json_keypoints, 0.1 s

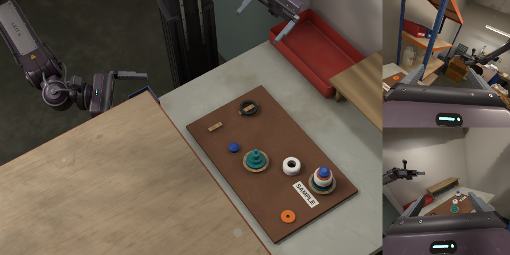R 358 -289 323, 43 90 -7, 89 -43 -17, 110. L 318 56 378, 48 -88 -7, -82 -47 32, 110. Base. Camera 1274 -412 1429, -57 15 -81, 38 92 -10
{"right": {"points": [306.4, -397.1, 331.5, 300.3, -260.8, 334.2, 415.3, -317.1, 312.2]}, "left": {"points": [260.4, 161.6, 387.0, 264.3, 25.6, 398.7, 371.1, 87.3, 357.7]}, "base": [0.0, 0.0, 0.000]}

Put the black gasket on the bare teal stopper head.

{"right": {"points": [305.4, -397.0, 331.7, 299.2, -260.7, 334.4, 414.3, -317.1, 312.5]}, "left": {"points": [259.3, 161.6, 386.9, 263.2, 25.7, 398.8, 370.1, 87.4, 358.0]}, "base": [31.2, 0.0, 0.000]}
